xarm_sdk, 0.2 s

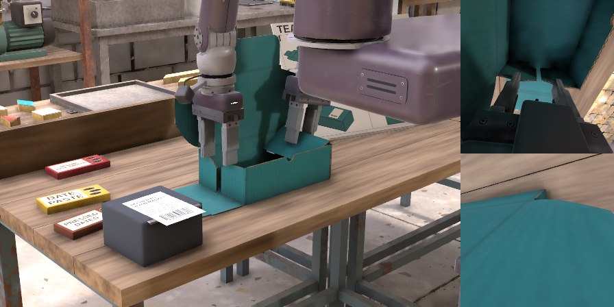R 459 -103 72, -2 24 -97, 4 -97 -24, 35. L 444 111 81, -2 -1 -100, -100 -6 2, 56. Base. Camera -585 819 493, 77 -55 -31, -58 -81 0
right.set_servo_cartesian([459.4, -103.5, 72.3, -166.3, 0.7, 2.7])
right.set_gripper_position(316)
left.set_servo_cartesian([444.1, 110.8, 81.4, 178.9, -0.2, -86.3])
left.set_gripper_position(509)
base.move(0.0, 0.0, 0.0)

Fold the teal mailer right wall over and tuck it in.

right.set_servo_cartesian([462.1, -103.2, 63.5, -175.3, -3.4, 2.3])
right.set_gripper_position(313)
left.set_servo_cartesian([438.7, 112.9, 69.6, 177.4, 0.1, -86.1])
left.set_gripper_position(516)
base.move(-0.1, 0.0, 0.0)
